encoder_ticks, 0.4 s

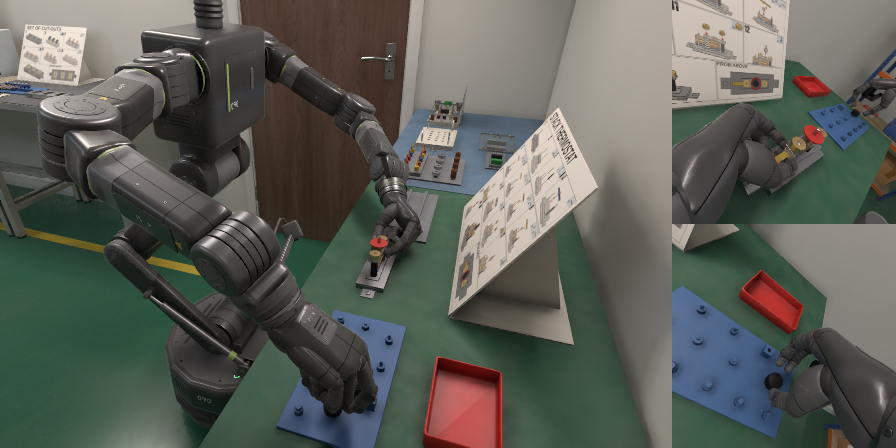R joints 94 74 -103 59 110 -43 -21, 524 -624 46, 0 0 -100, 100 -2 0, 30, tips 15 25 124, 24 69 125, 6 70 125, -10 40 66, -21 39 60. L joints 67 -1 -84 61 92 -16 41, 513 -265 34, -32 -82 -47, -93 36 0, 6, tips 15 -32 124, 15 -61 125, 7 -44 66, -10 -42 58, -22 -41 53. Torso joints 253. Base. Camera 628 -962 491, -25 83 -50, 95 30 1
3112,2895,873,2722,3299,1564,1805,30,15,25,124,24,69,125,6,70,125,-10,40,66,-21,39,60,2810,2037,1095,2741,3092,1863,2515,6,15,-32,124,15,-61,125,7,-44,66,-10,-42,58,-22,-41,53,253,0,0,2048

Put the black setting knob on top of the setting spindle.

3084,2888,877,2713,3317,1586,1790,23,15,29,124,24,65,125,6,65,125,-10,40,66,-21,39,60,2809,2037,1097,2740,3095,1861,2511,0,16,-38,123,16,-57,124,7,-44,66,-10,-42,58,-21,-41,53,253,0,0,2048
